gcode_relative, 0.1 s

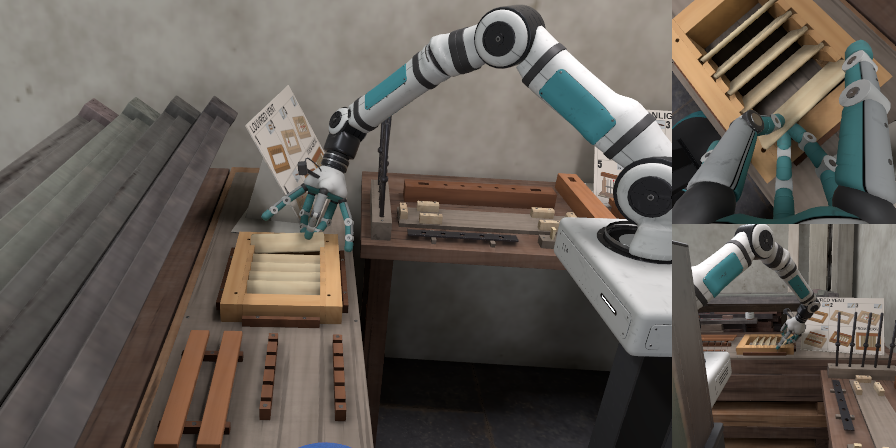R 635 -264 870, 31 47 -82, 0 -87 -50, 8, tips 0 -12 147, 98 -31 142, 8 10 148, -6 9 147, -89 -29 145. Camera 619 901 1446, -3 -90 -43, -100 2 4

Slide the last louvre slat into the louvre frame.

G91 G1 X0.0 Y0.0 Z0.0 A0.0 B0.0 C0.0 S14.8
M100 (thumb) 0.0 -4.9 0.7
M100 (index) 1.3 -0.9 -1.3
M100 (middle) 2.1 3.1 0.6
M100 (ring) -3.3 4.2 0.3
M100 (little) -2.0 0.0 -1.0
